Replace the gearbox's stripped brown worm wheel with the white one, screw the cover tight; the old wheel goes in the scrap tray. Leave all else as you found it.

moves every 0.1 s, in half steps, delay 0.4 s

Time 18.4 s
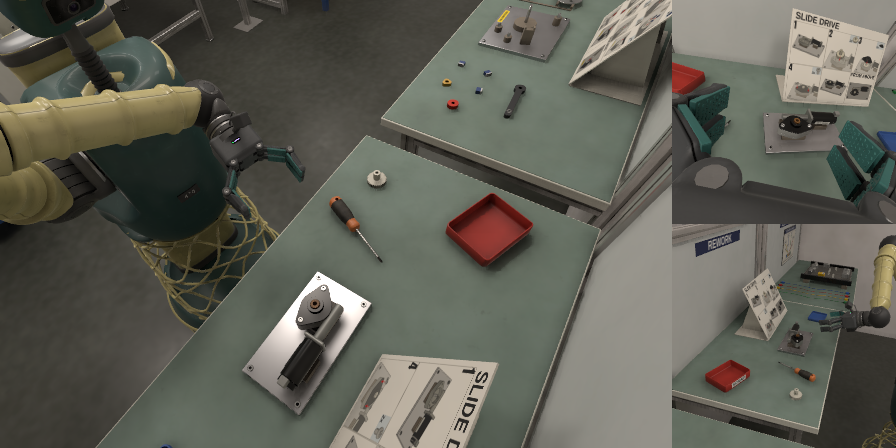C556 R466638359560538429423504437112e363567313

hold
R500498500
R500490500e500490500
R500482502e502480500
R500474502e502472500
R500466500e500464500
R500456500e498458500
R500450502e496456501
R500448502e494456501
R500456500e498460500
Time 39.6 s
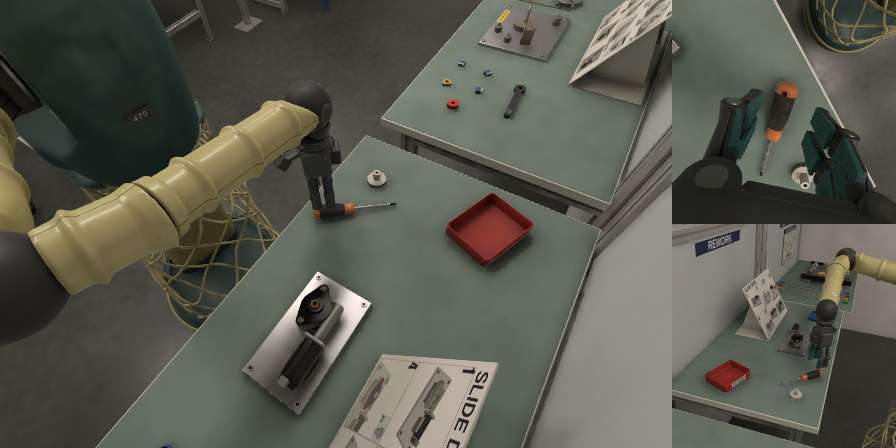C556 R483673385500600500492500600046e411589292

R500518500
R498510502
R500500500
R500500500500500500460
R500500500500500500460
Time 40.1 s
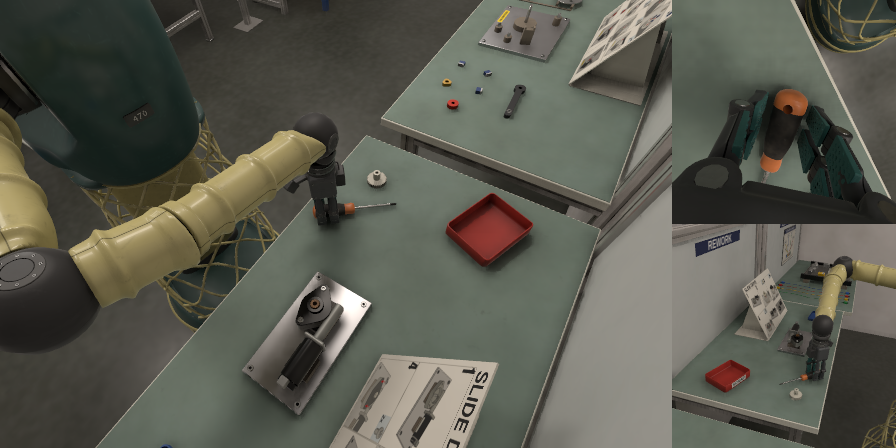C556 R484687385500600500491500600047e412598293

R500498500500500500460
R500498500500500500467
hold
R500500502
hold
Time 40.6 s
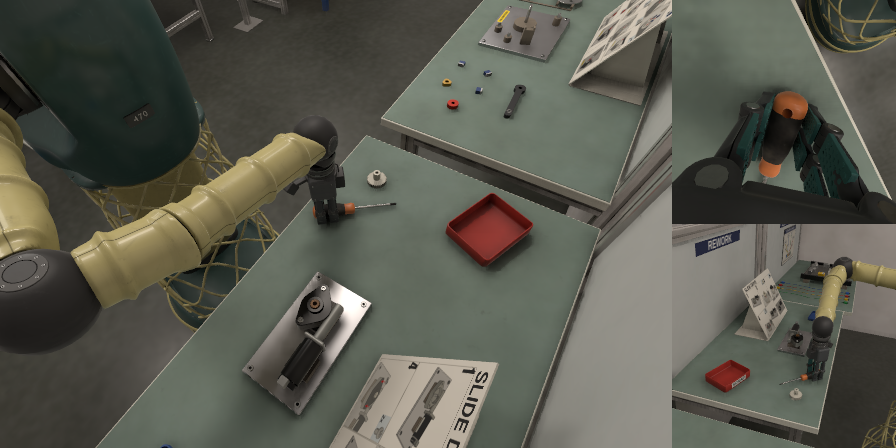C556 R484687385500600500491500600032e412598293

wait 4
R500482500
R500462500
R500436500
R500416500500504500500e489454494
R502414498501516496500e483454491
R505426495502534490500e480464488
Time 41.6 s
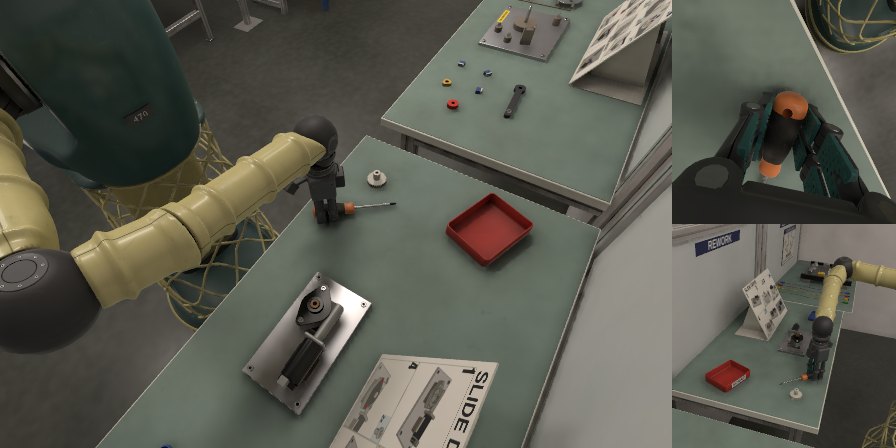C556 R484685385500600500491500600032e412595293

R508446491505554485500
R510466488507570481500
R510476488512578480500
R513478486516580478500e466502476
R513478486520580479500e464514473
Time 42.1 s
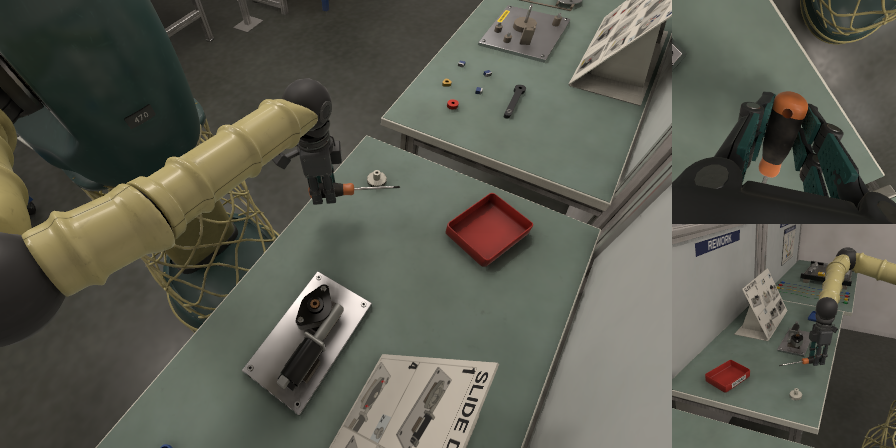C556 R485664384505600501510499599032e407584290

R513476486522582479500e466520474
R510476488526580478500e466520476
R512478488528578478500e469528478
R513478486532576479500e466538476
R511480486536576480500e467546478
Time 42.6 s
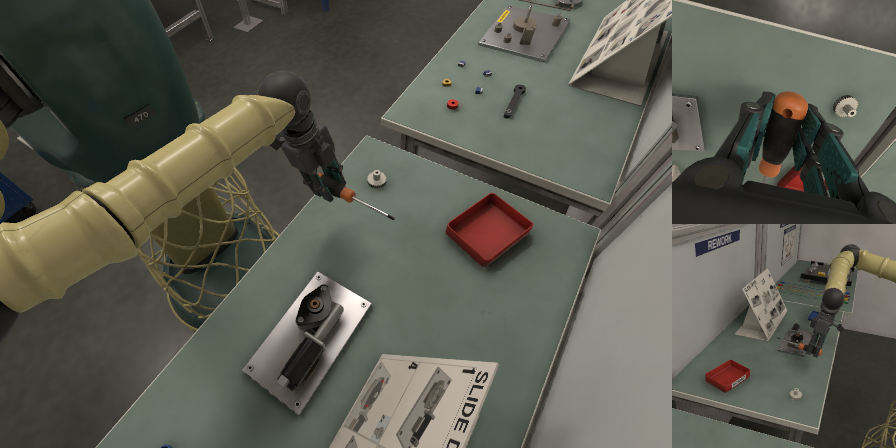C556 R488657380526597503574478564032e399585284

R513480484540574479500e469550482
R515480484542572479500e469556480
R513482484546570482500e465568482
R513482484550568480500e468574488
R515482482550566480500e471580493
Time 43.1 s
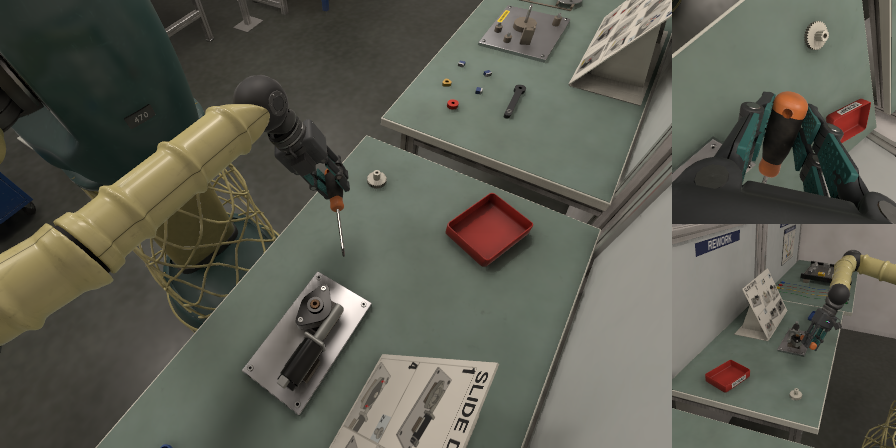C556 R491651376546588504588454488032e390596278

R513484484554564481500e470588497
R515482482556560479500e467592500
R513484484555552477500e463598504
R510492490547540465500e454608508
R510498492534526455500e441620514
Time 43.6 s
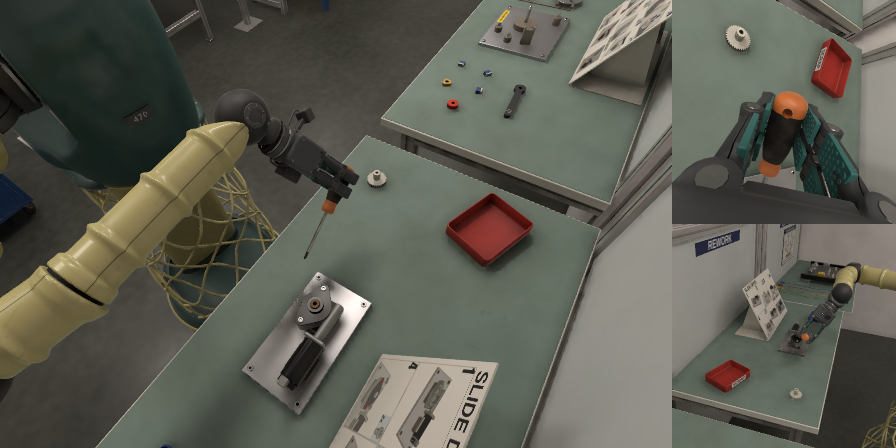C556 R495646371565576506548465420032e381617275

R507504497521512447500e431626521
R502508500510504441500e426606520
R500510502504500442500e430584518
R499512504503498448500e439578524
R500520502504498456500e450576530
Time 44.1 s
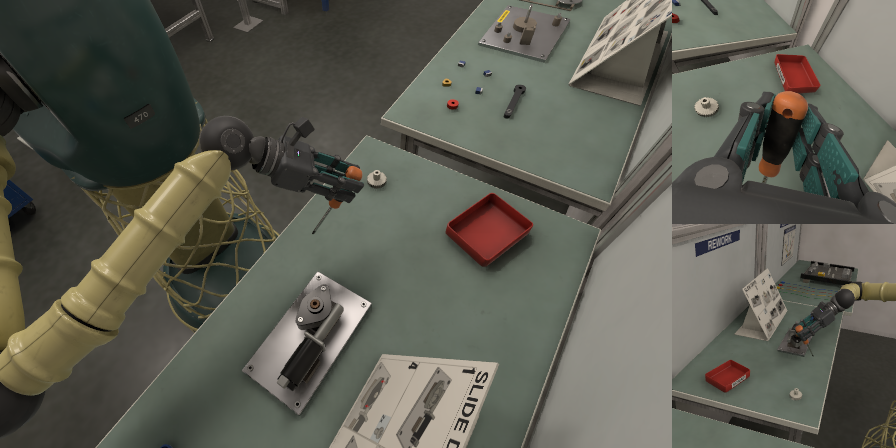C556 R499643367587549507509499400032e367646278

R499526504501500470500e463562526
R499524504499500484500e478540521
R499520504
R500512502
hold
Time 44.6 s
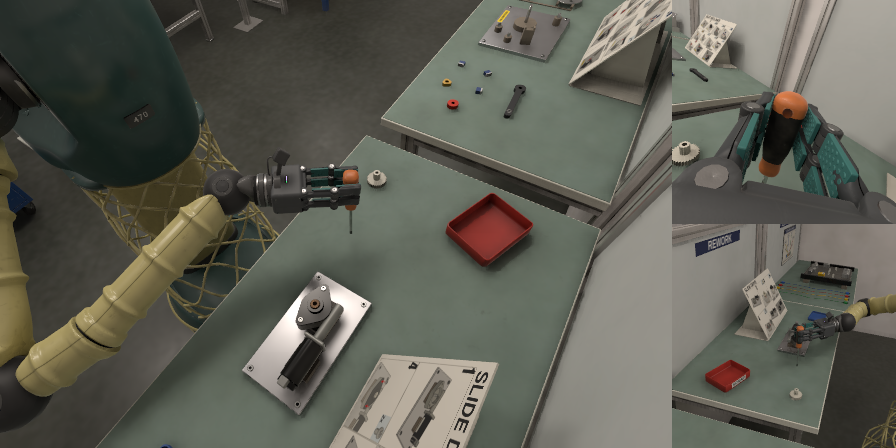C556 R499647367600505508508501400032e353666284

hold
hold
R500500500500500500500
hold
hold
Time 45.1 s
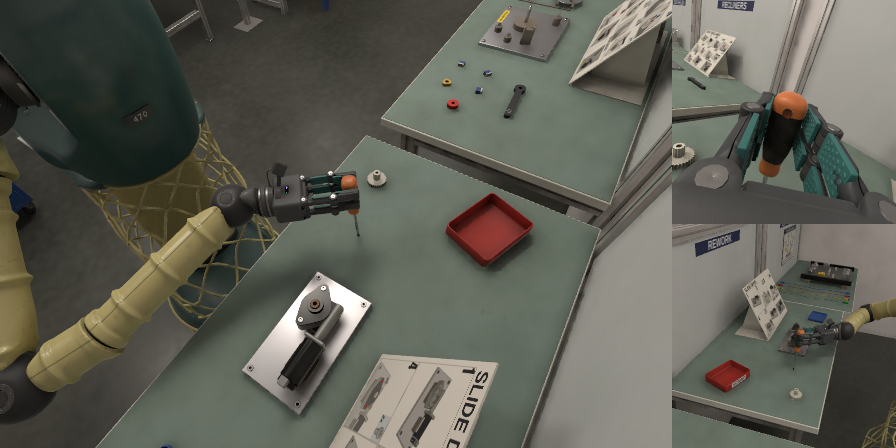C556 R498650368600500508508500400032e351669286

hold
R502500502500500500506
hold
hold
hold
hold
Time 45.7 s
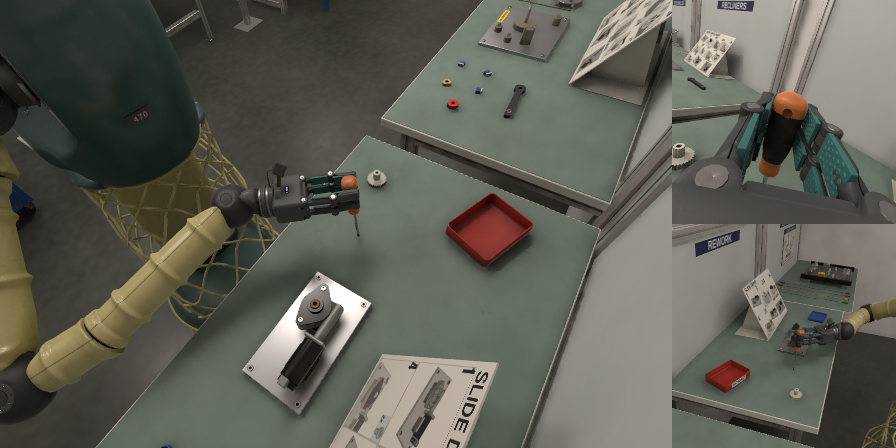C556 R498650368600500508508500400032e351669286

R500500500
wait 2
R502504500499500508500
R504508501497500518500
R506510501497500530500
R506512501497500540500
R506512501496500548500
R506512501497500550500
R508510501497500550500
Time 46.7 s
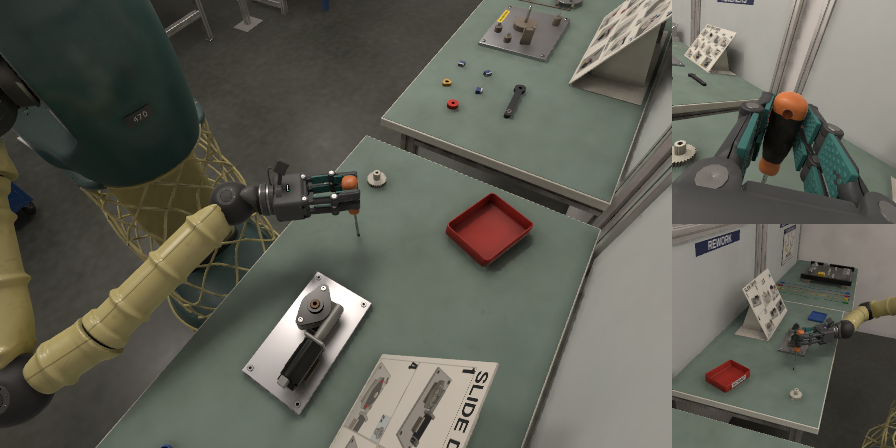C556 R499650368599508508508500400033e356660281

R508510501497498550500
R506508501497498550500e561392498
R506506501495500552500e562402505
R506506501495500550500
R504506501497500550500
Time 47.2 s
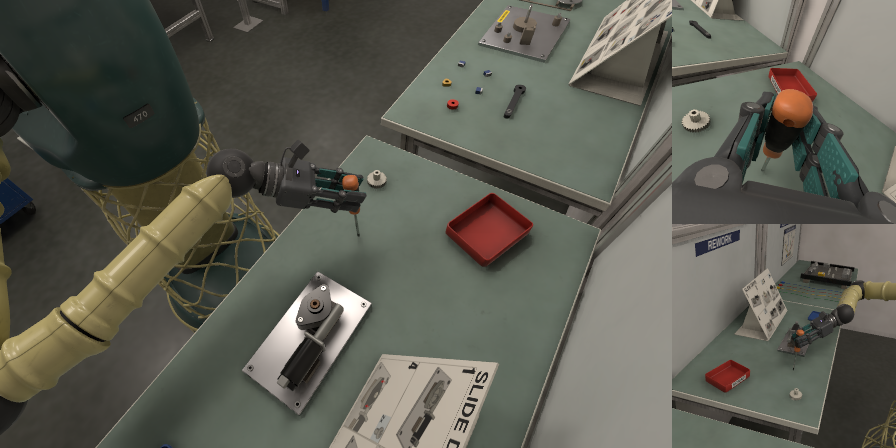C556 R500652368587549506508499400032e372627274

R504508501497500550500
R504508501496500548500e564452531
R504508501496502548500e567466536
R504508503496502548500
R506508503496500546500
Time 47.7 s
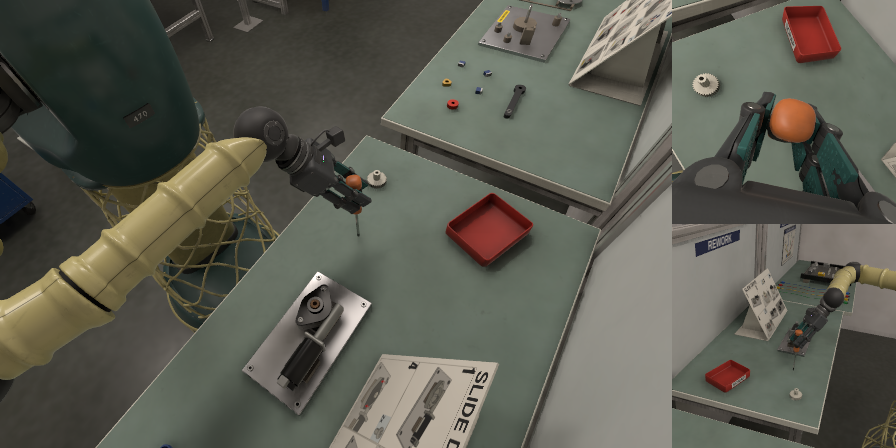C556 R501653368554584504508500400031e390603278

R504508503497500542500
R504508501496500532500
R504506501499500520500
R502506500500500510500
hold
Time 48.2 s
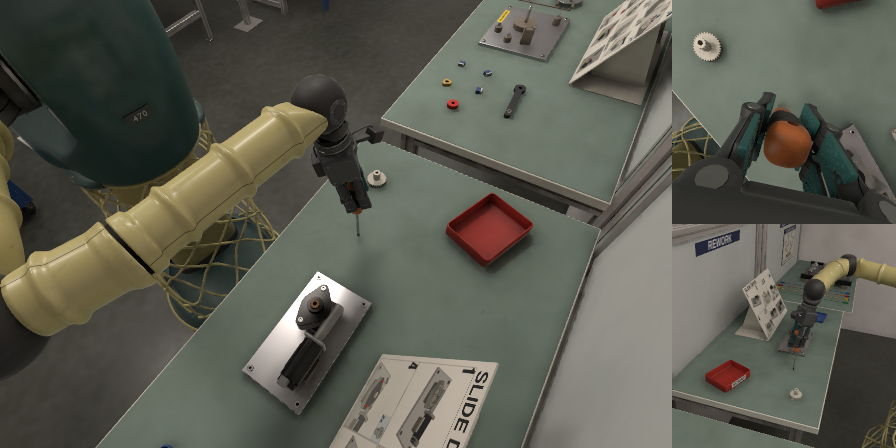C556 R502654368513599501508500400031e406594288

hold
R502506500500500498490
hold
hold
hold
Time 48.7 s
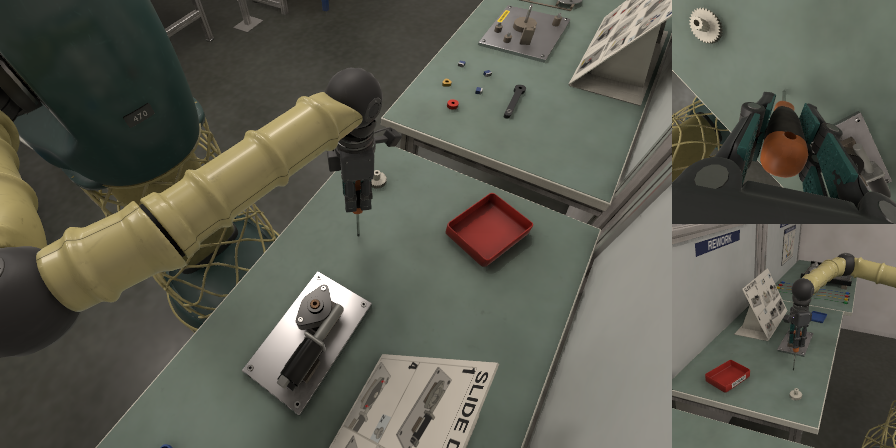C556 R502654368499600500509500400031e410593292

R502504500500502500500
R502492500500506500500
R500476498500512498500
R497446493498530498500e492472497
R494422489498552498500e487462494
R491414480500572500500e481456491
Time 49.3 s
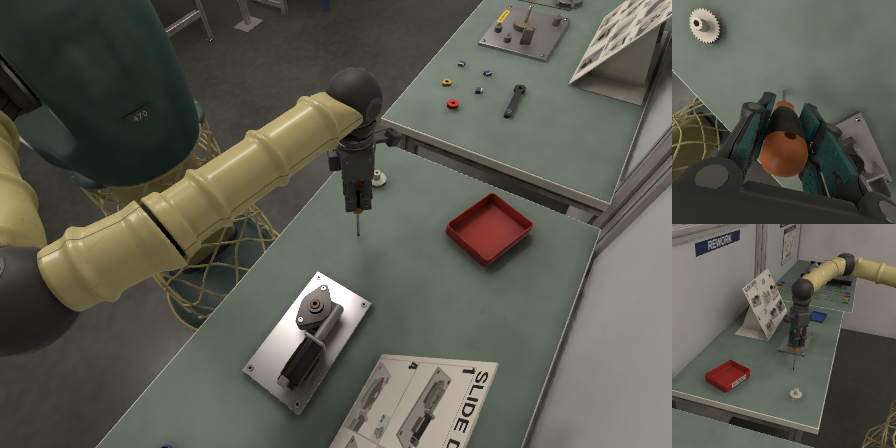C556 R502653368498600500507500400030e410593292

R487418467500586500500
R478440450500592500500
R471462434500594500500e445470468
R465482419500596500500e435484462
R462496412500594500500e432490462
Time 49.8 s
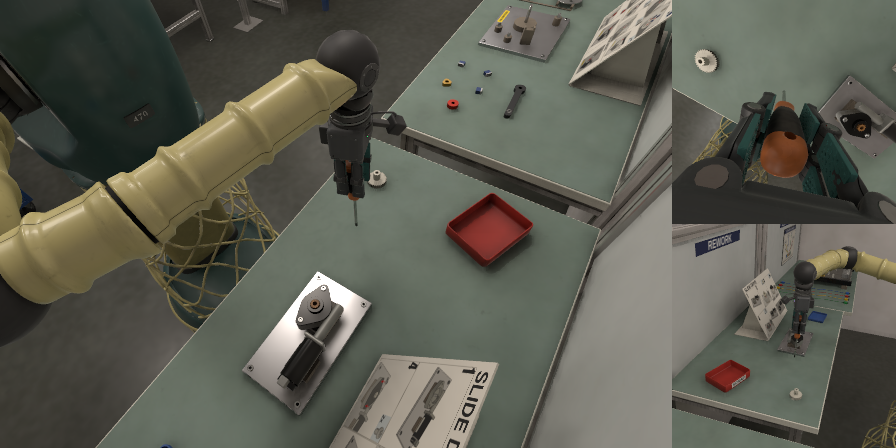C556 R500634363499600499453499412030e406582289

R463506419498594500500e437492467
R469510432498592500500e444494472
R478516450498586500500e461498481
R486522465500578500500
R491520480500558500500
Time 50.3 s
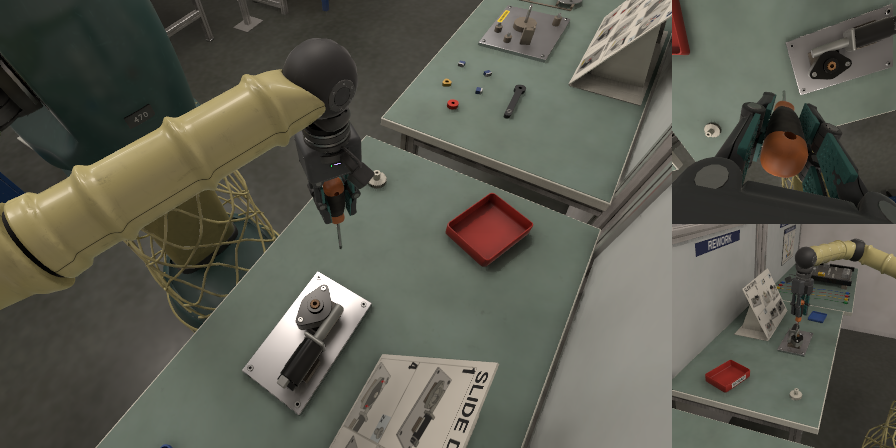C556 R491630341500600500401500484030e388577279

R496512489500538500500
R498504498500518500500
R500500500
hold
hold
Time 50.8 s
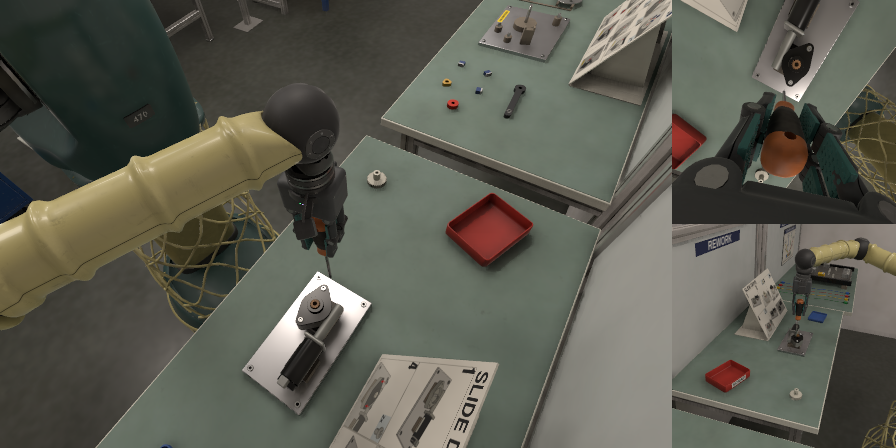C556 R487634332500600500411500546030e381577276

R492506497500464500500
R485510493500428500500e487518492
R485512493500418500500e486526489
R487510494500420500500e489522492
R491510494500420502500e493516495
R494508497500418502500e496510497
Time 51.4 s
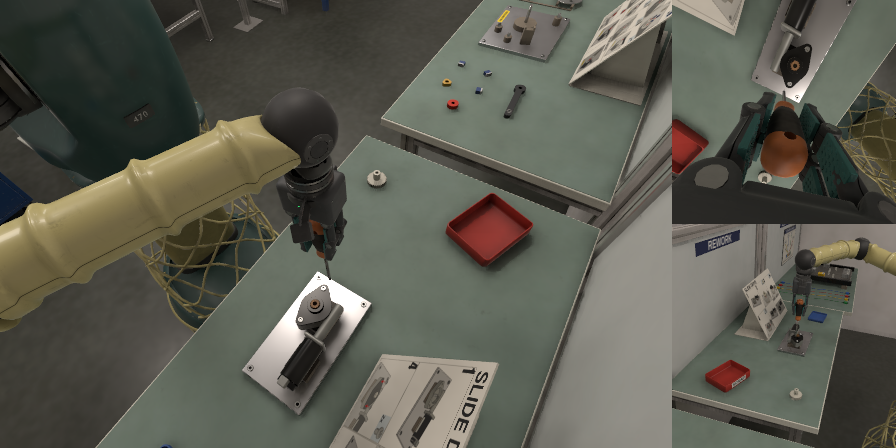C556 R486636331500600500404500529030e379578275

R496506499500418500500e498514498
R498504500500424500500
R500508502500454500500
R500512502500478500500
R500510502500456500500
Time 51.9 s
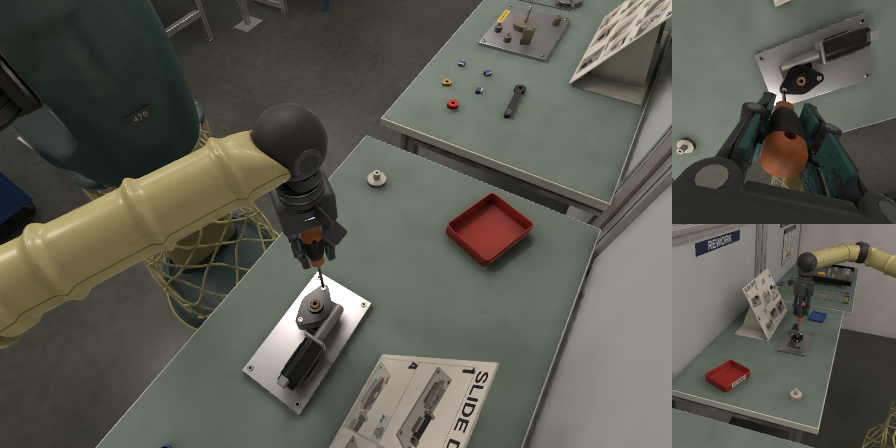C556 R483638330499600500412499452030e377583273

R500510500500420502500e500516498
R500510500500404502500e500518498
R500510498502404502500e498514498
R500508500502402502500e498514498
R500508500500402502500e498514498
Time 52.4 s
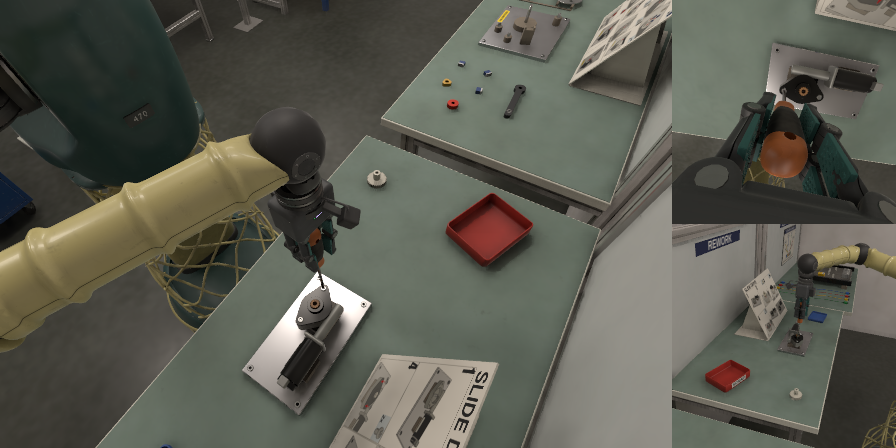C556 R483640330500600499447499415030e377585273

R500508500500400502500e498514498
R500508500502402502500e498514498
R500508500502404502500e502508500
R500508500502402502500e502508500
R500508500500400502500e502510500
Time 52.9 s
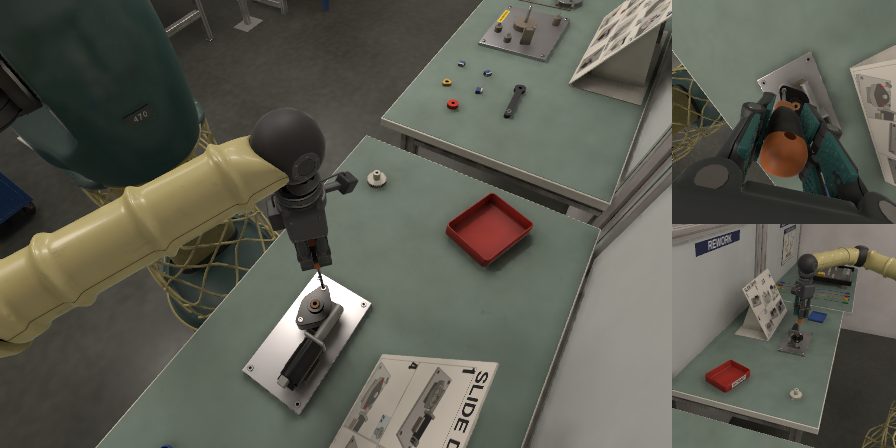C556 R483640330500600499538499407030e377588273

R500508500500402502500e504514501
R500508500502402502500e504512501
R500508500502402502500e502508500
R500508500500402502500e502508500
R500508502500402502500e504514501
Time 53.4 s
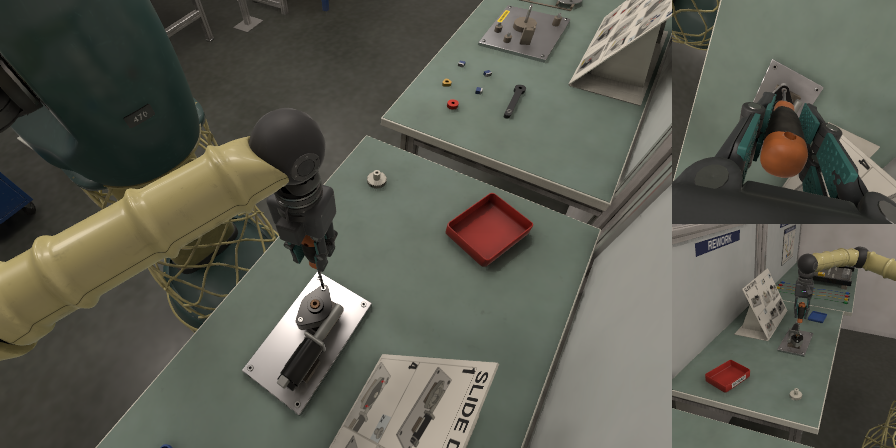C556 R483640329500600499597499477030e377590273

R500508500499402504500e504512501
R500508500499402504500e502506500
R500508500500400502500e502508500
R500508500500402502500e502508500
R500508500499402504500e502506500
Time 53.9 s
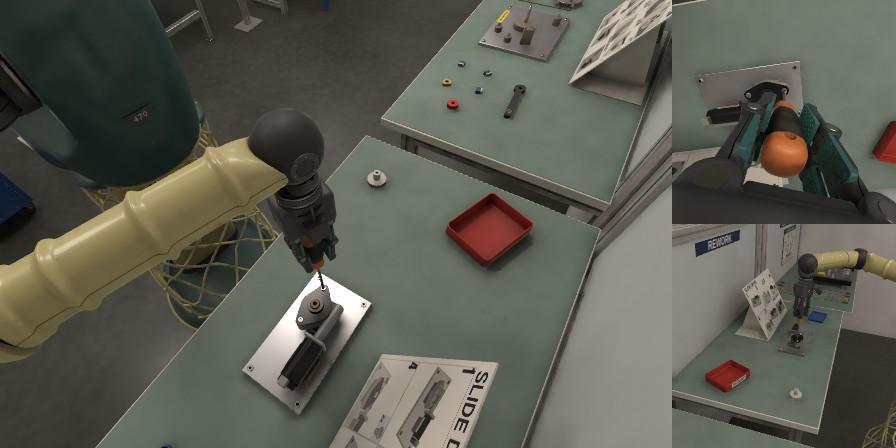C556 R483640329501600499576500565030e377592273

R500506500499408504500e502506500
R500506500500444502500
R500508500500480502500
hold
hold
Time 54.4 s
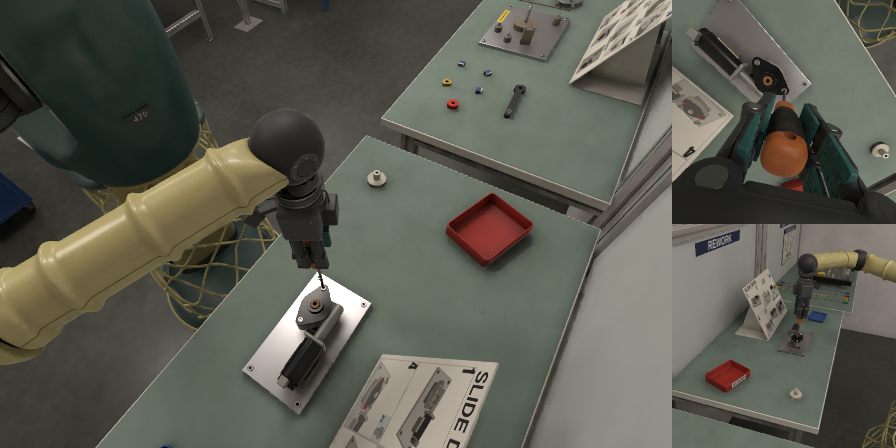C556 R483640329500600500492500600030e378593273

R500498500
R500492500500508502500
R500490500500544500500
R500494500498580500500e500494500
R500498500498596500500
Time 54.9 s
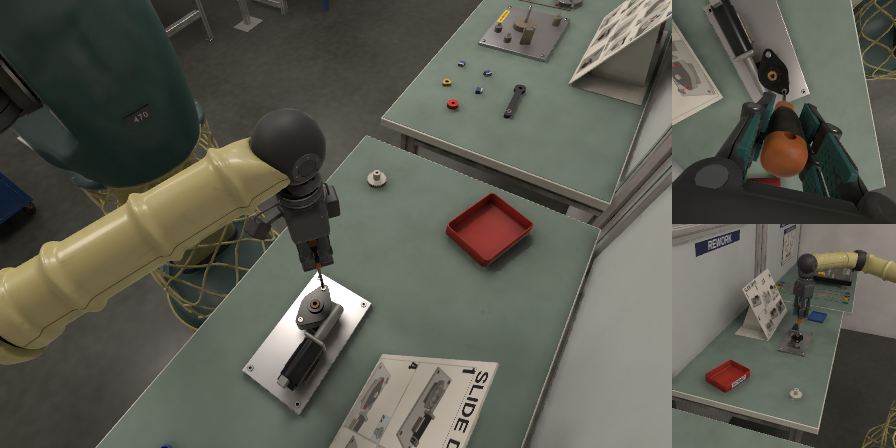C556 R483640329500600500475500597030e378593273

R500500500500598498500
R500498500500596498500e498496500
R498498502500596500500
R500500502500598500500e500498500
R500500500500596498500
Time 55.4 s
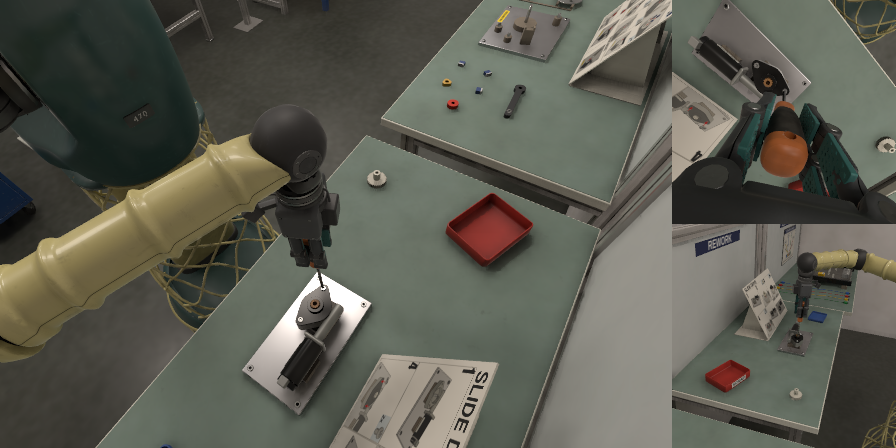C556 R483639329499600499535501594030e378590273

R498500500500598498500
R498498502500598500500e498494500
R500498502500598500500
R502500502500596500500
R500498502500598498500e498494500
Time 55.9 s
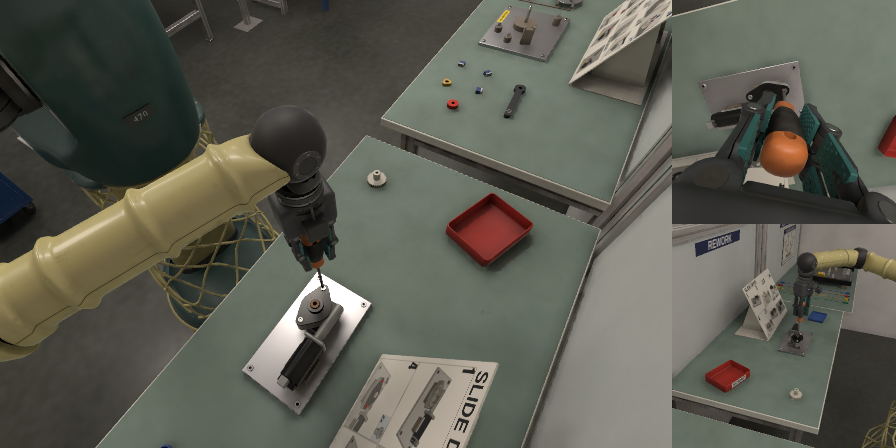C556 R483639329500600500596500527030e377589273

R498498502498598498500
R500500502500598500500
R502500502500598500500e504492503
R502500502500598500500
R500498502500598498500e502492502
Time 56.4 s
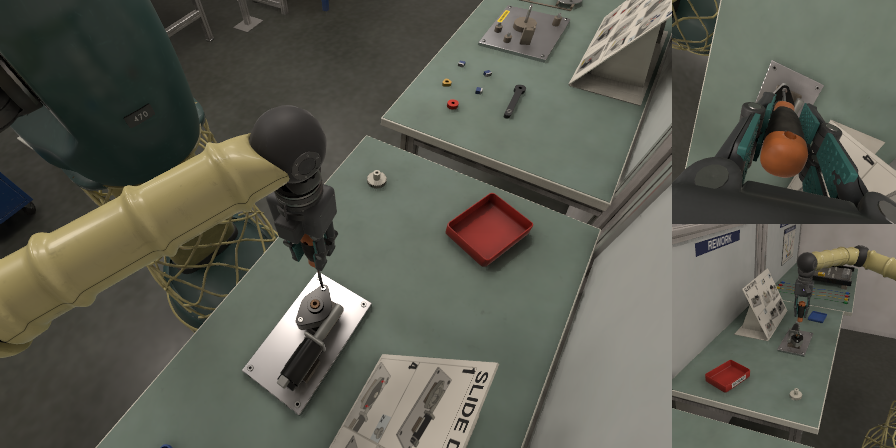C556 R483638329500600500578500438030e377587273

R500496502498598498500
R500500502498598500500e504492503
R502500502500598500500
R502500500500598498500
R500498500500598498500e500488502
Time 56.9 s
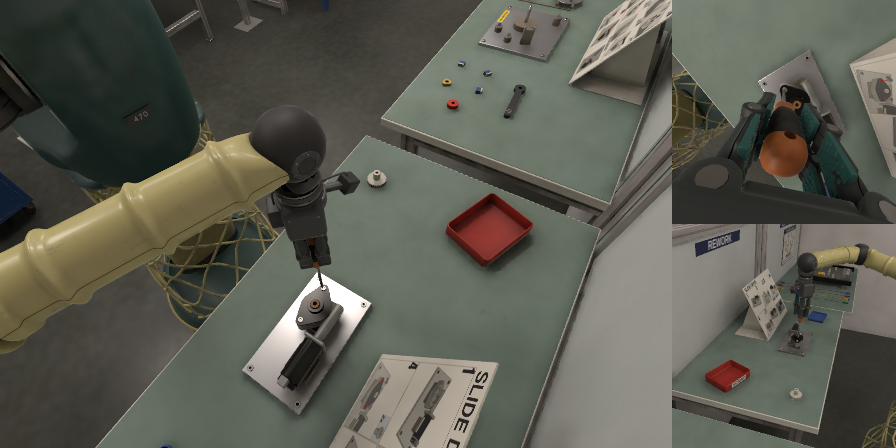C556 R483638330500600500495500400030e377584273

R500498502500598500500
R502500500500598500500e502490502
R502500500500568500500
R500500500500526500500
R500498500
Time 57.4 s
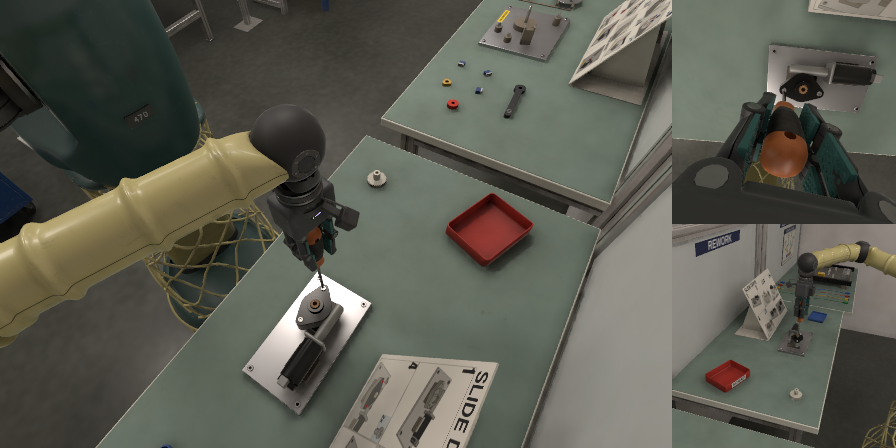C556 R483638330500600500416500446030e377581274

hold
hold
hold
R500500500500502500500
R502504498
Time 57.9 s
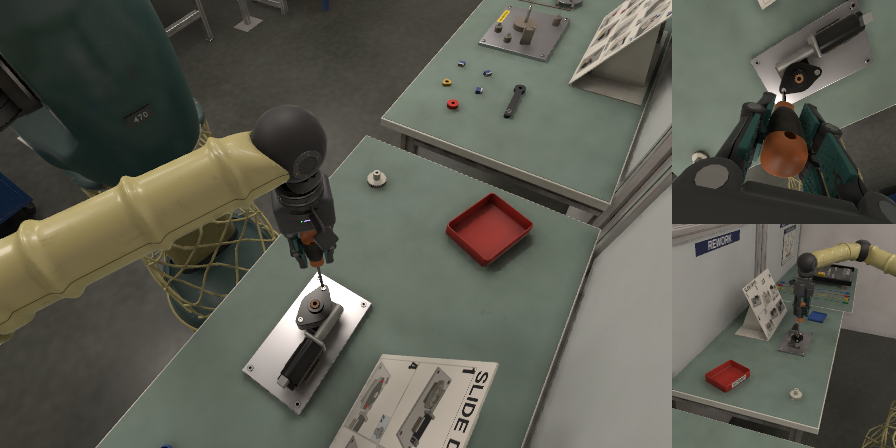C556 R483638330499600500401499483030e377580274

R502510500500500500500
R500510502500470500500
R500506502500428500500e500512498
R500506500500404500500
R500506500500398500500e497520495
R500506500500398500500
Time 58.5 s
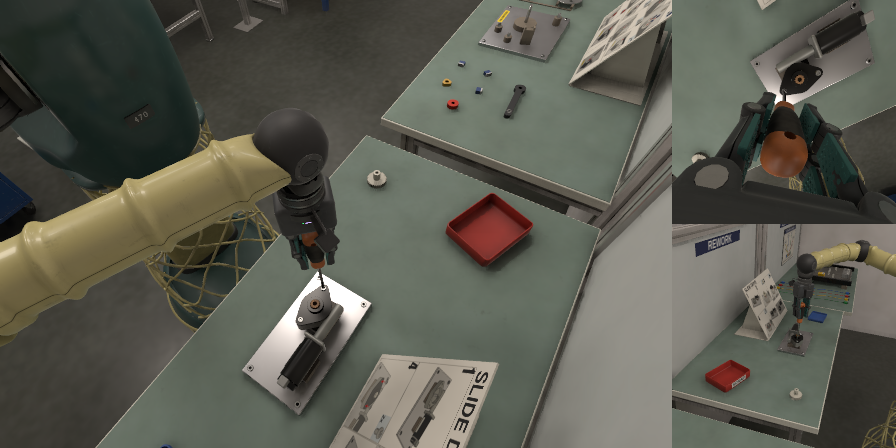C556 R483640330500600499403499475030e377580274

R500506502500398500500
R500506502500398500500e498516498
R500506500500398502500
R500506500502400502500e500518498
R498506500502398500500
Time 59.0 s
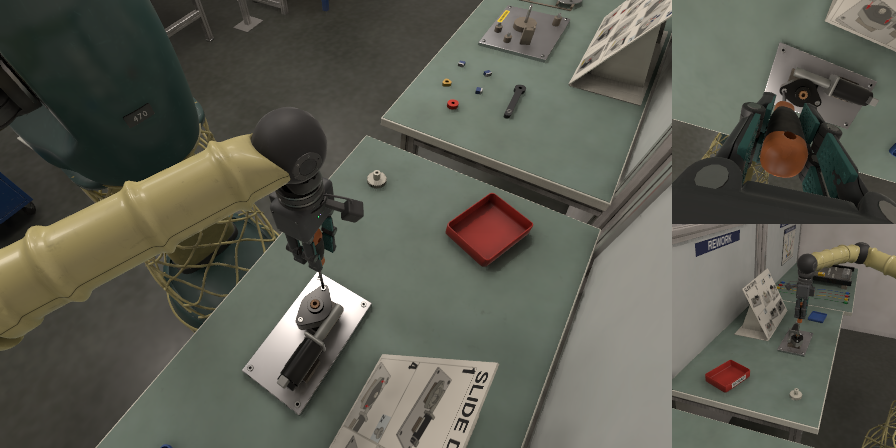C556 R483639330500600499464499407030e377583273

R498506500500398500500
R500506500500398502500e498512498
R500506500500398502500
R500506500500400502500e498514498
R500506500500400502500
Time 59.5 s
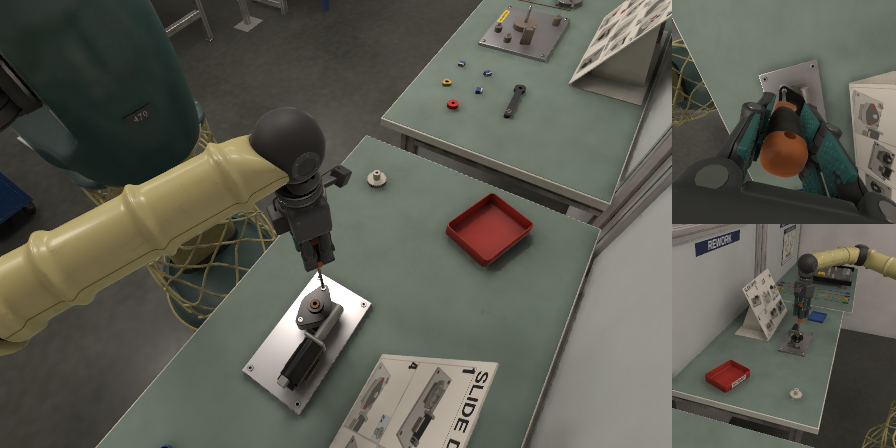C556 R483639330500600499556499417030e377586273

R500506500500398502500e498512498
R500506500500398502500
R500506500500398502500e502510500
R500506498500398502500
R500506498500398502500e502512500
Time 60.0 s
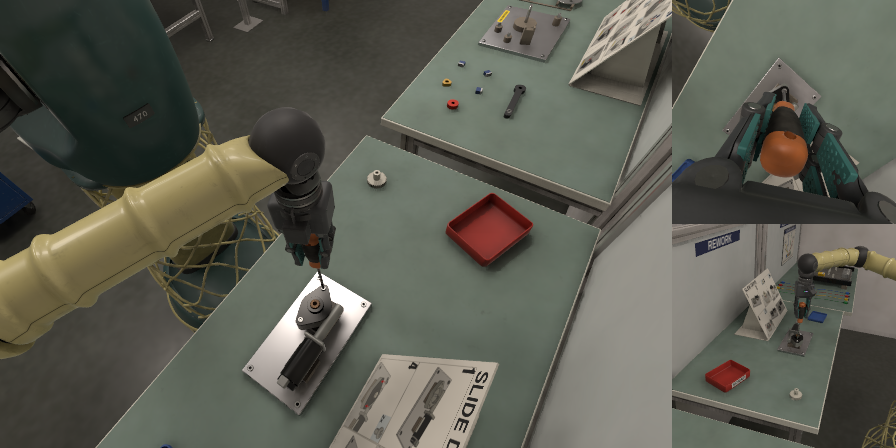C556 R483639330500600499600500500030e377589273

R500506498500398502500
R502506500500398502500e504508501
R502506500500400502500
R500506500500398500500e502510500
R500506500500398500500
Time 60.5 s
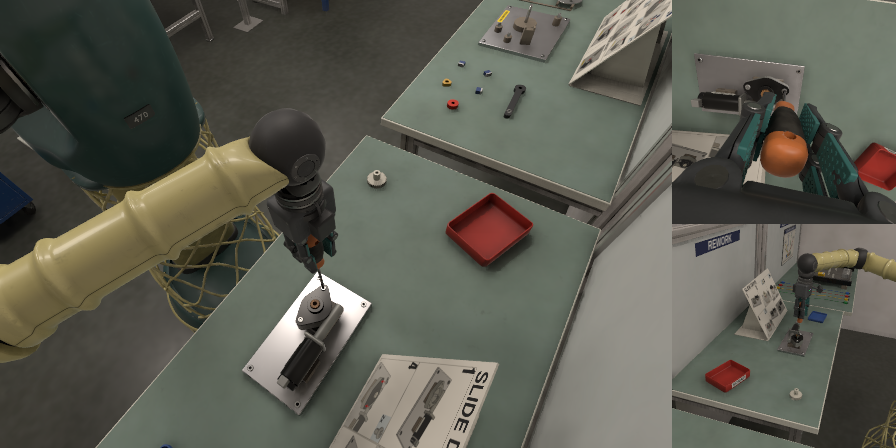C556 R483639329500600500557500582030e377591273

R500502500500422500500
R502494500500464500500e500500500
R502490502498512500500
R500492502498560500500e500496500
R498496502500590500500e500498500
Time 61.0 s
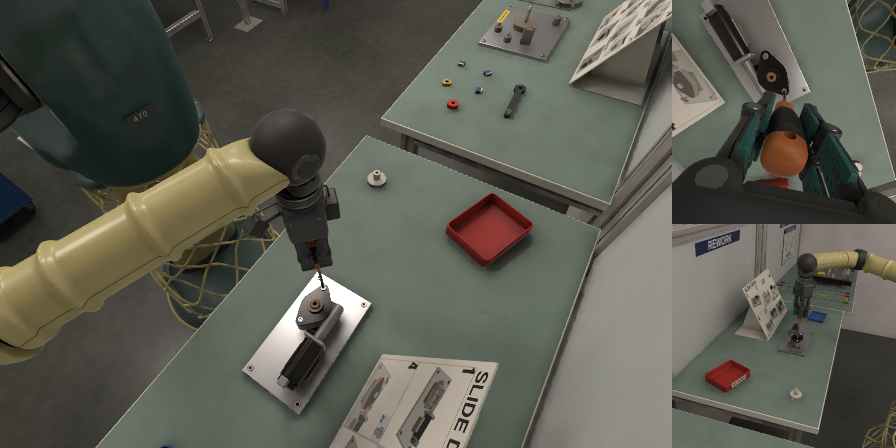C556 R483639329500600500471500596030e377592273

R498500500500598500500
R500500500500598500500
R500498502500596498500e498496500
R500498502500598498500
R498500502500598500500
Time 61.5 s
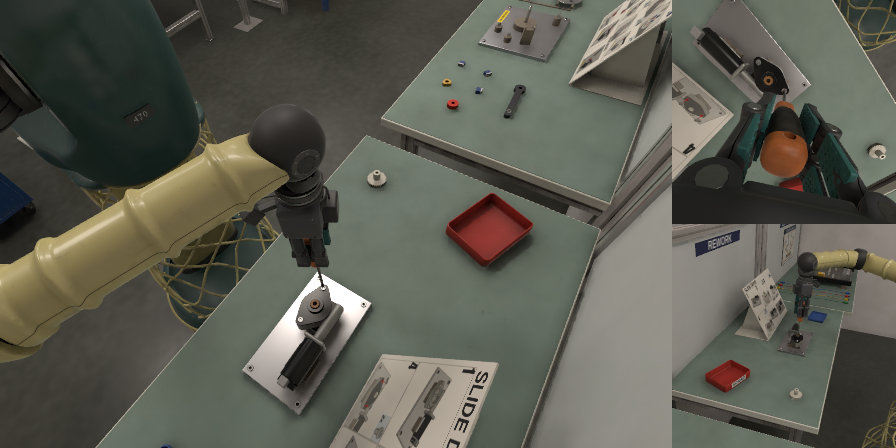C556 R483638329500600499527501596030e378590273

R500500502500596500500e498492500
R502498502500598498500
R500498502500598498500e498496500
R500498502500598500500
R500500502500598500500
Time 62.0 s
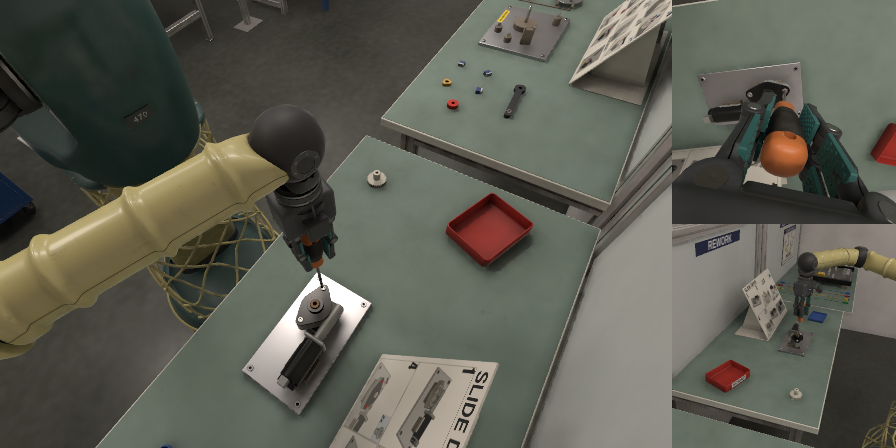C556 R483638329500600499594501535030e377588273

R502500502500598498500e496490499
R500500502500598498500
R500498500500598500500e498494500
R502498500500598500500
R502500502500598500500e498492500
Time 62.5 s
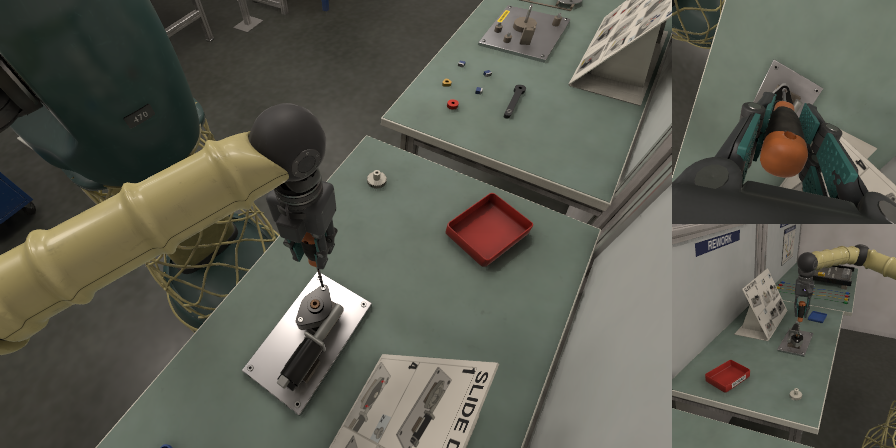C556 R483638330500600500583500445030e377586273

R500498502500598498500
R500500500500598498500e500488502
R500498500500598500500e502492502
R502498500500598500500
R502498500500598500500
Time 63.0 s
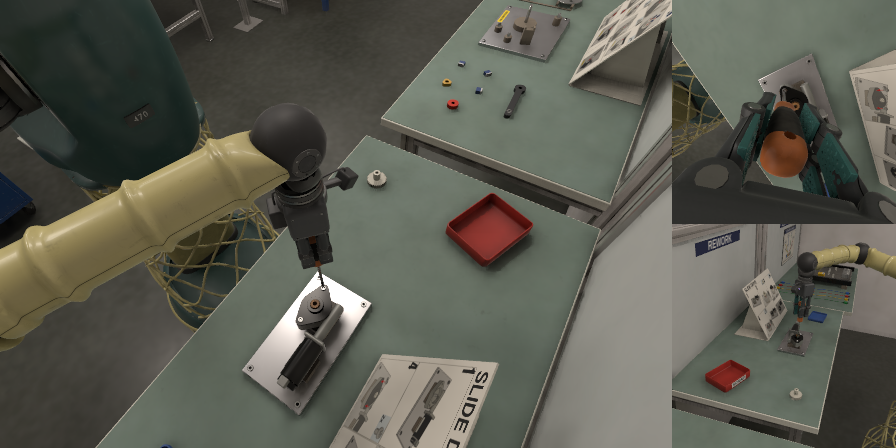C556 R483638330500600500503500400030e377583273

R500498500500598500500e502488502
R500500500500598500500
R500500500500584498500e500490502
R500498500498548500500
R500498500500514500500
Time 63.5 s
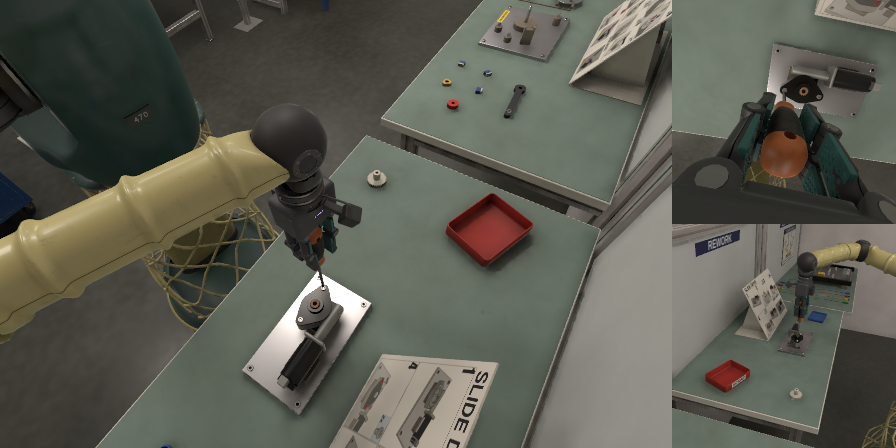C556 R483638330500600500420500440030e377579274

R502500502500502500500
hold
R500498500
hold
hold
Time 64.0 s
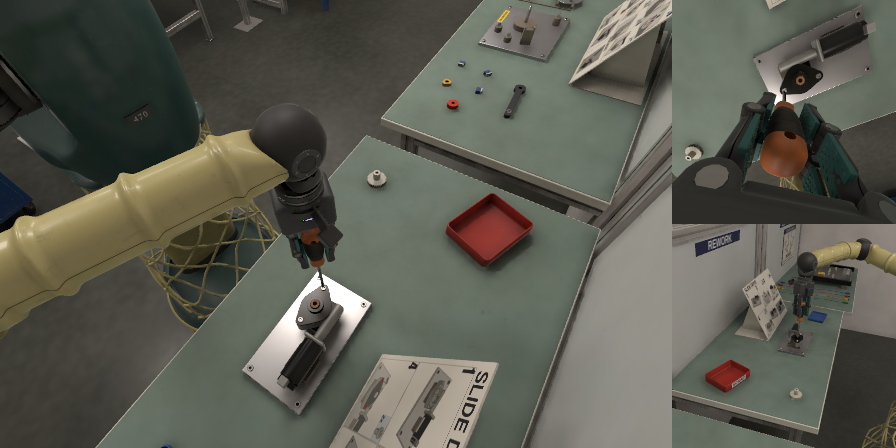C556 R483638330500600500403500475030e377578274

hold
R500498502
hold
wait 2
R500508500
R500514500500494500500
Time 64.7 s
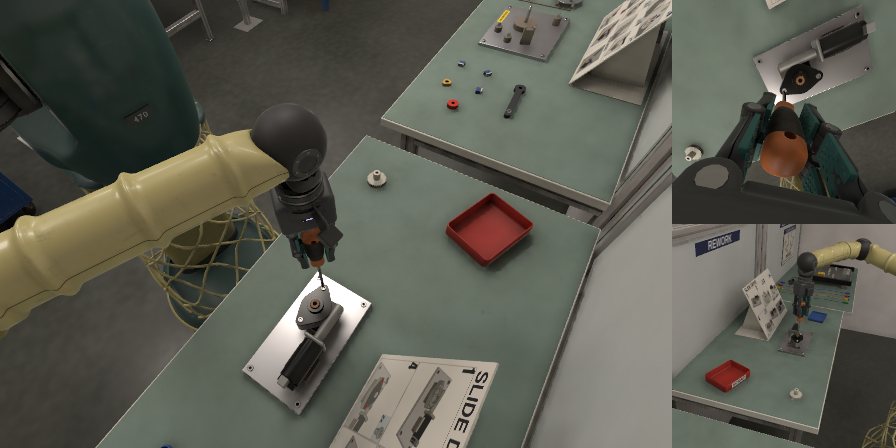C556 R483638330500600499403500475030e377578274

R500510500500458500500
R500504500500420500500e497518495
R500504500500404500500
R500504500500400500500
R500504502500402500500e500516498
R500504502500400500500
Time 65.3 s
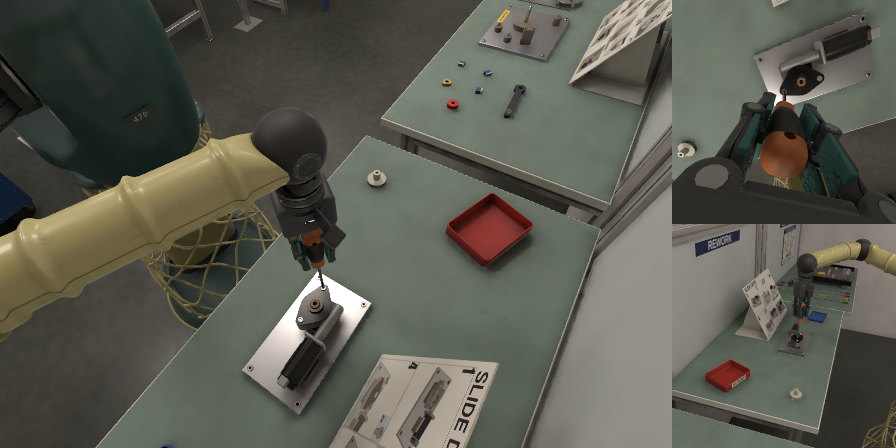C556 R483639330500600500411500455030e377580274

R500504502500400500500e500518498
R498504500502400500500
R498504500502400500500
R500504500500400502500e502518498
R500504502500400502500
